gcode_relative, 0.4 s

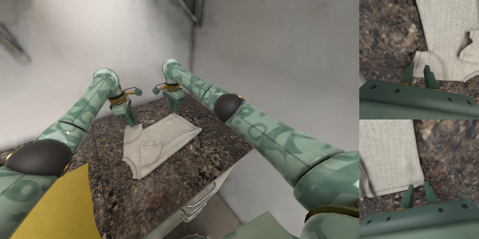R 658 -174 461, 0 0 -100, 92 39 0, 26. L 634 43 461, -3 -15 -99, -98 18 1, 26. Base. Head -20 43. Camera 170 -28 860, 69 -25 -68, -34 -94 0

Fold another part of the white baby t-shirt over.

T1 G91 G1 X-0.1 Y0.2 Z-8.9
T2 G91 G1 X-0.3 Y0.3 Z-8.5 A0.5 B-0.1 C0.0 S25.8
